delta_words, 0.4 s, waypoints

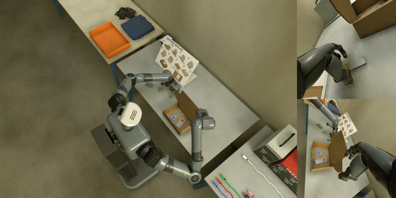R 306 1272 514, 1 100 0, 9 0 100, 62, tips 17 7 124, 27 86 125, 6 86 125, -16 86 121. L 197 1617 929, 0 100 -1, -84 0 55, 25, tips 17 -17 107, 27 -75 109, 6 -43 75, -13 -40 67. Base. Camera 2438, -3 88 47, 100 3 0

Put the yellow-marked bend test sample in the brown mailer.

R right 0 open 1t500500500i500500500m500500500r500500500 L left 1 down 26 tipaway 0 open 1t500500500i500500500m500500500r500500500 B500500500
